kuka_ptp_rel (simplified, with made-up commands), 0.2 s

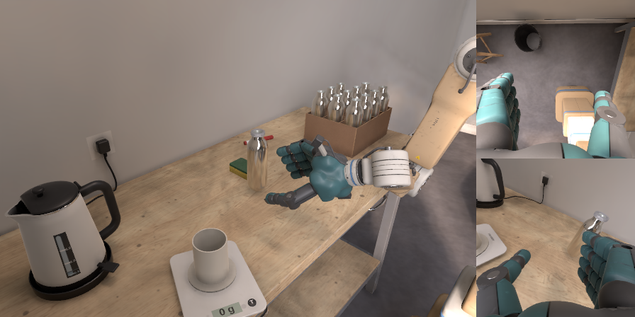R joints -1 14 127 -52 -102 130, 378 -526 1050, 17 -90 -41, -91 -30 29, 103, tips 0 -66 180, 43 63 184, 14 63 184, -14 63 184, -43 63 184. L joints 50 13 58 15 -107 98, 653 242 950, 0 0 -100, 0 -100 0, 156, tips 0 97 180, 43 -93 183, 14 -93 183, -14 -93 183, -43 -93 183. Torso joints 605. Camera 967 -87 1513, -61 -63 -48, -71 70 -2

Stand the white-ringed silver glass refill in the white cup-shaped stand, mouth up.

R: PTP_REL {A1 -5.54, A2 4.61, A3 4.74, A4 1.57, A5 -1.15, A6 4.71}
R: GRIP(104.0)
L: PTP_REL {A1 0.08, A2 0.00, A3 -0.20, A4 0.00, A5 0.10, A6 -0.03}
